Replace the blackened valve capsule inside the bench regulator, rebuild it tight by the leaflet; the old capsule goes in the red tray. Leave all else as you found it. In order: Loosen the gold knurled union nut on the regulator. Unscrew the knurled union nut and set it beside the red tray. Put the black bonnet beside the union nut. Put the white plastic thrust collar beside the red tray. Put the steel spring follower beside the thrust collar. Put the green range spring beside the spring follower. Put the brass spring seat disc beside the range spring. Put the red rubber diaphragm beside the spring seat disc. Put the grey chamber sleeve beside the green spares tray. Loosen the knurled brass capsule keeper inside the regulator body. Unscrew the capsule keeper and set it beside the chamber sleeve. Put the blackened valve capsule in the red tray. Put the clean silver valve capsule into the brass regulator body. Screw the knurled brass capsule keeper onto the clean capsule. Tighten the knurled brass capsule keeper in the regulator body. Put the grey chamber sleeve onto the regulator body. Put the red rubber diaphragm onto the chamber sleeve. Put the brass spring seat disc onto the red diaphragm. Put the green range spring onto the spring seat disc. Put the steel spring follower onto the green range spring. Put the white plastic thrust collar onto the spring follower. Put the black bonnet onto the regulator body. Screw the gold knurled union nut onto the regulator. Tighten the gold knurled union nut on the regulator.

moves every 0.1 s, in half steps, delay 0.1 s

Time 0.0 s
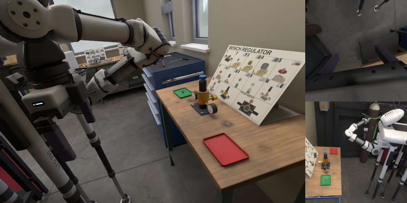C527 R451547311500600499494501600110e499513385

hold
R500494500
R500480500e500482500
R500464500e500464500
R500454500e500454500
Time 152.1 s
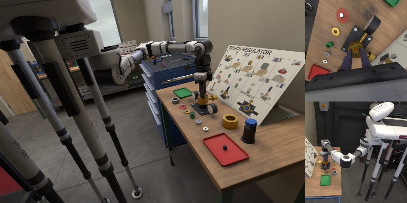C527 R551588418500600500559500580025e486528482

R504502498497606500500e499508501
R503502500497606500500
R501502499499606499500
R501502499500606500500e504508498
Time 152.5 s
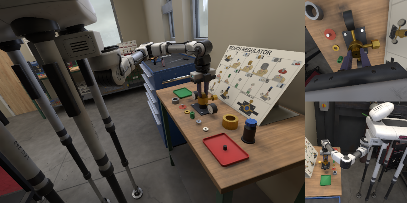C527 R551588418500600500599500514025e486529482

R501502499500606500500
R501502499499604501500e504510498
R501502499499604501500
R501502499499606501500e499504501
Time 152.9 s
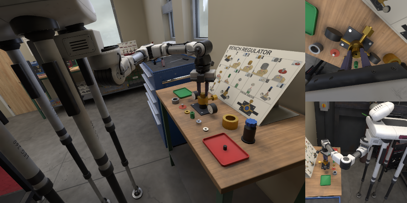C527 R551588418500600500580500440025e486531482

R501502499499582501500
R501502499500540500500
hold
hold
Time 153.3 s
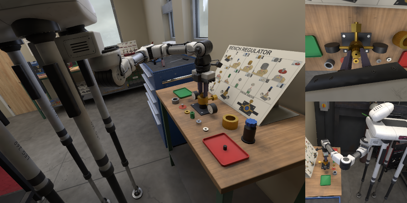C527 R551588418500600500544500410025e486532482

R501502499500500500511
hold
hold
hold
R500500500
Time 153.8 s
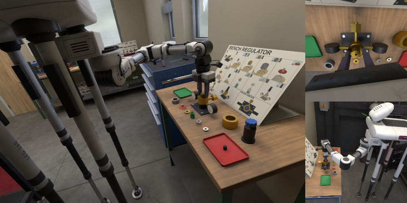C527 R551588417500600500544500410036e487532482

hold
R500500500500492500500
R500500500500456500500
R500500500500418500500e496492502
R500500500500400500500
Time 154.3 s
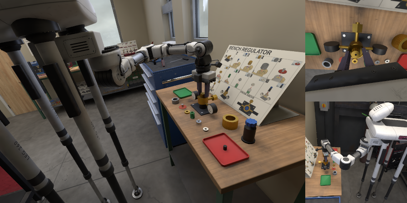C527 R551588418500600500556500417036e487532482

R500498500500396500500
R500498500501396499500e500490500
R500500500500396500500
R500502500500396500500e501488499
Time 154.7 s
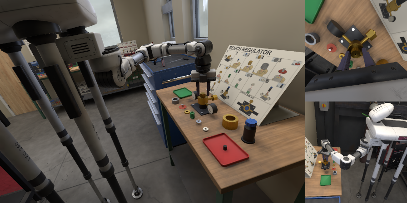C527 R551588418500600500598500480036e486531482

R500502500500396500500
R500498500500396500500e499484499
R500500500500396500500
R500500500501396501500e503486497
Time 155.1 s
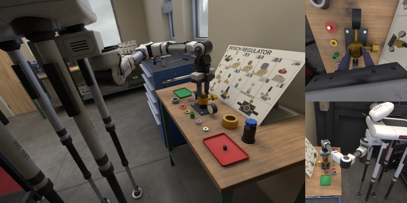C527 R551588417500600500589500547036e486528482

R500500500500396500500
R500500500500396500500e500484497
R500500500500396500500
R500498500500396500500
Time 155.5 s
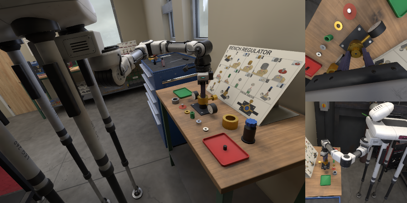C527 R551588418500600500530500596036e486525481

R500498500500396500500e500484497
R500500500500396500500
R500500500501396501500e500482497
R500500500500396500500
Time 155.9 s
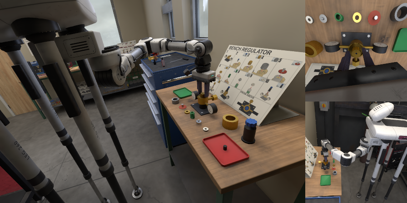C527 R551588418500600500445500583036e486522481

R500500500501396499500e497478497
R499500501500396500500
R500498500500398500500
R500500500500396500500e500478494
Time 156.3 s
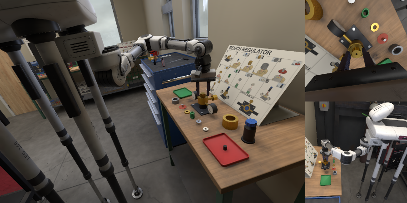C527 R551588418500600500402500520036e486518480

R500500500500404500500
R500500500500440500500
R500500500500478500500
hold
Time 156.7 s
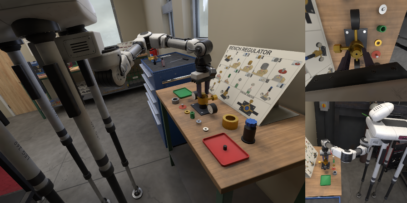C527 R551588418500600500410500457036e486515479

R500500500500500500465
hold
hold
hold
hold
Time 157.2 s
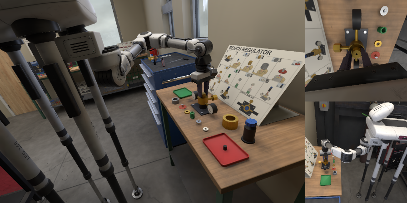C527 R551588417499600500411500455025e486515479

hold
R501500501500508500500
R501500501500546500500
R501500501500584500500e499512504
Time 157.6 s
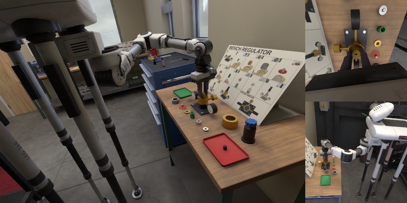C527 R551588417500600500408500461025e486515479

R501500501500602500500
R501500501500606500500e502520504
R503500500500606500500
R503500500500608500500e499514504
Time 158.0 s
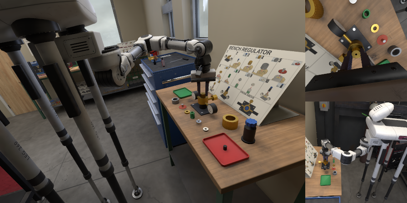C527 R551588418500600501406500535025e486519480

R503500500499608501500
R503500500499606501500e499514504
R503500500499606499500
R503500500499608499500e501516501
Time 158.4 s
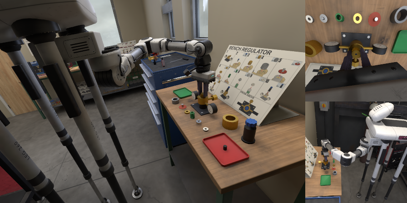C527 R551588418500600500460500592025e486522481

R503500500499608499500
R503500500499606499500e501516501
R503500500497606500500
R503500500499608501500e503512500
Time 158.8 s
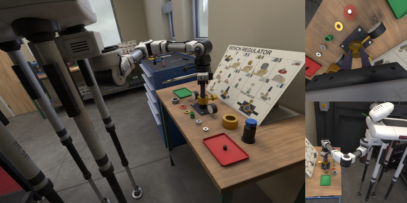C527 R551588418500600500538499593025e486526482

R503500500500608500500
R503500500499606499500e500510500
R503500500497606500500
R503500500497604500500e499510501
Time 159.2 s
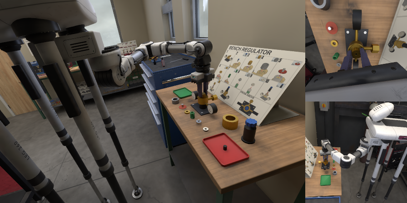C527 R551588418500600500593500538025e486528482

R501500499500594500500
R501500499500582500500
R501500499500576500500e504508498
R501500499499574501500
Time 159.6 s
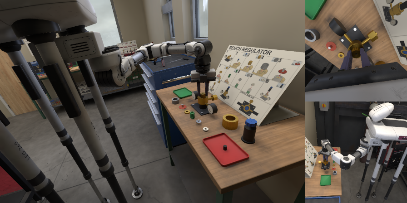C527 R551588418500600500596500471025e486531482

R501500499499574501500e499500501
R503500500500576500500
R503500500500576500500
R501500499499572499500
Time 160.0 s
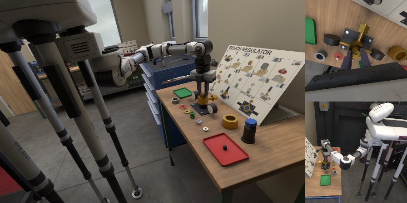C527 R551588418500600500567501425025e486532482

R501500499499546499500e501500499
hold
hold
R501500499500502500500
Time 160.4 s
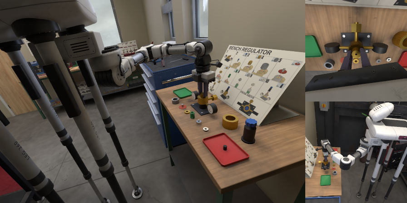C527 R551588418500600500545500411024e486532482

R501500499500502500515
hold
hold
hold
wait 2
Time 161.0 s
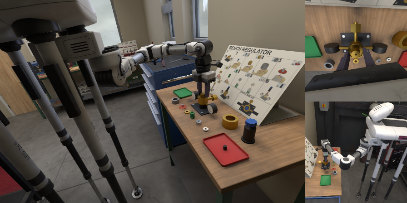C527 R551588417500600500544500410039e487532482

R499500501500492500500
R500500500500454500500
R500500500500414500500e501496499
R500500500500396500500
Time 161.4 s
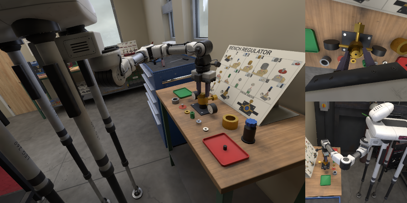C527 R551588417500600500564500423039e486532482

R500500500500392500500e496486502
R500500500500392500500
R500500500501392501500
R500500500501392501500e501488499
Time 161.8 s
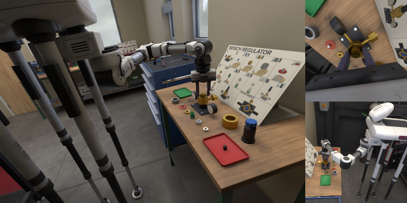C527 R551588418500600499600500493039e486530482

R500500500501392499500
R500500500501392499500e497484500
R500496500500400500500
R500480500500438500500
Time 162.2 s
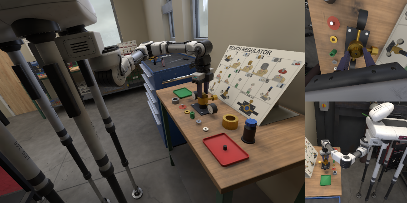C527 R551588418500600500574500568039e486528482

R499466501500476500524
R492466506500482500500
R484478512500474500500
R472490523500468500500e463486515
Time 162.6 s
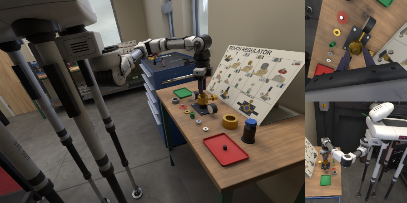C527 R550582418501600500554500584039e485525482

R458498535500468500500e449490518
R446506543500468500500e430494524
R439514547499466501500
R436522550499466501500
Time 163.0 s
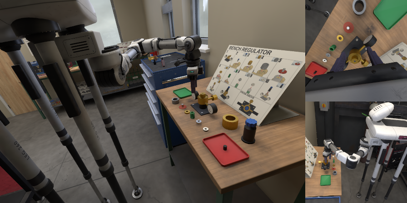C527 R540582426501600500531500595063e474523486

R435528552500468500500
R436532550501468501500
R439534547501466501500e414508509
R447538541500466500500
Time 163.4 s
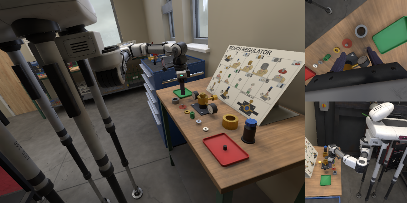C527 R526588438500600500506500600063e454526490

R457540534500468500500
R469538523500470500500
R482534514500472500500
R492520506500484500500
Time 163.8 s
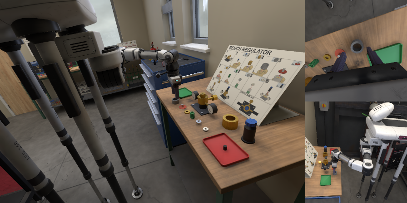C527 R518596444501600500482500598063e440529491

hold
R500500500501500501500
hold
hold
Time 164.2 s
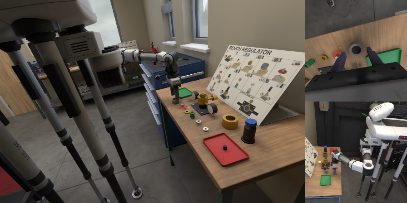C527 R517598445500600500478500597063e439530491

hold
hold
R500512503
R500526503
R500530500
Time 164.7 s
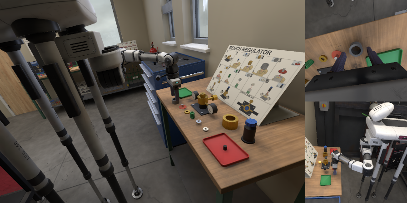C527 R517600445500600501478499597063e439531491

R501526499
R499516499
hold
R500500500
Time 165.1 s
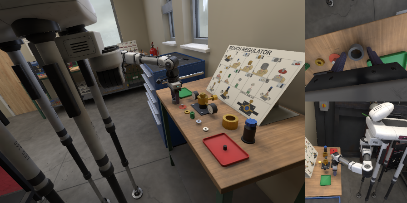C527 R517605445500600501478500597063e440534491

R500500500500500500460e500494500
R500500500500500500460e500492500
R500500500500500500460
hold
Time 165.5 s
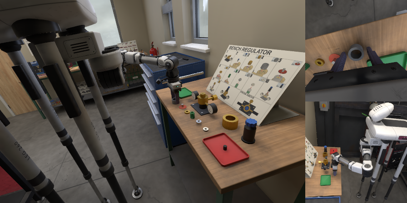C527 R517605445500600501478500597062e440533491

R500500500500500500460
R500500500500500500460
R500494500500500500490
R500472500500500500490
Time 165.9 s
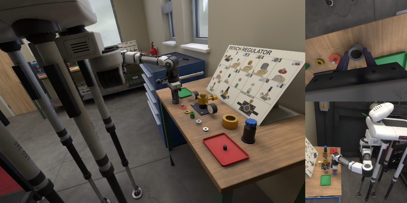C527 R517605445500600501478500597043e440533491

R504446498500500500490
R524434482
R546432463e565464499
R562442451e590466495
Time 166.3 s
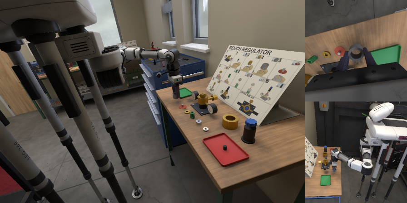C527 R520593442500600501478500597043e442529491

R569450447e599470489
R573456442e601476483
R575462441e602478476
R576470439e598480472
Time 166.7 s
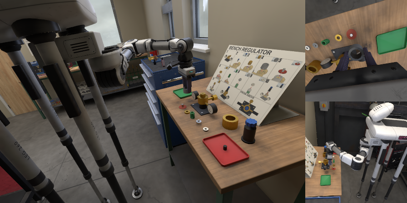C527 R536582430500600501478499597043e463522488

R573478442
R557494454
R538508470
R518508486
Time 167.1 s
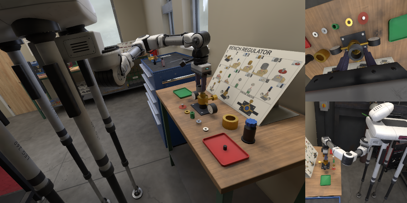C527 R549579419500600501478499597043e483519482

hold
R500500500
hold
hold
R500504500
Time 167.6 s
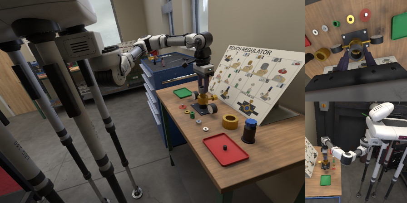C527 R551580418500600500478500597043e485520481

R500508500
R499516499
R499522499
R500524500
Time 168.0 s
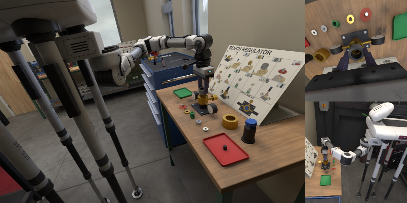C527 R551582417500600500478500597043e485521481

R500522500
R500518500
R500514500
R500508500e500498500
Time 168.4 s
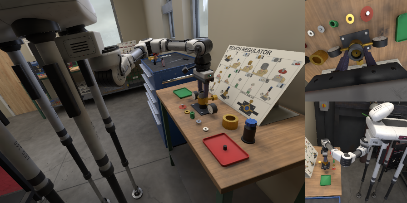C527 R551587417500600500478500597043e486523481

Re497492500
hold
hold
R500504500500500500515
